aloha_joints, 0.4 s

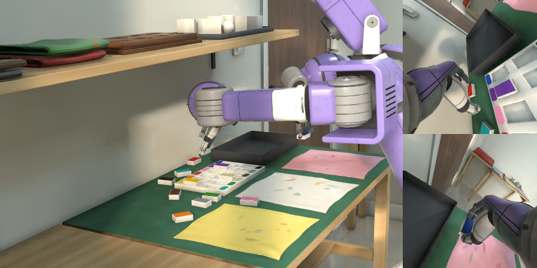R joints 132 68 -107 115 -116 107 -44, 455 -389 70, 0 0 -100, -2 -100 0, 42, tips 15 18 125, 23 75 125, 6 74 125, -10 43 56. L joints 120 17 -94 79 71 -41 -9, 646 -69 68, 38 7 -92, -31 95 -5, 41, tips 15 -8 124, 15 -85 125, 6 -44 74, -10 -41 66. Torso joints 318. Base. Camera -378 1435 544, 55 -80 -23, -83 -56 -3
[2.089, 0.305, -1.647, 1.374, 1.232, -0.712, -0.160, 0.43, 0.015, -0.008, 0.124, 0.015, -0.085, 0.125, 0.006, -0.044, 0.074, -0.010, -0.041, 0.066, 2.304, 1.189, -1.870, 2.011, -2.027, 1.875, -0.768, 0.43, 0.015, 0.018, 0.125, 0.023, 0.075, 0.125, 0.006, 0.074, 0.125, -0.010, 0.043, 0.056, 0.318, 0.000, 0.000, 0.000]

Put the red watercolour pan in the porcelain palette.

[2.009, 0.088, -1.528, 0.877, 1.622, -0.738, -0.953, 0.46, 0.015, -0.006, 0.124, 0.015, -0.088, 0.125, 0.006, -0.044, 0.074, -0.010, -0.041, 0.066, 2.305, 1.190, -1.870, 2.013, -2.026, 1.875, -0.768, 0.28, 0.016, 0.029, 0.123, 0.023, 0.069, 0.124, 0.006, 0.068, 0.123, -0.010, 0.043, 0.055, 0.318, 0.000, 0.000, 0.000]
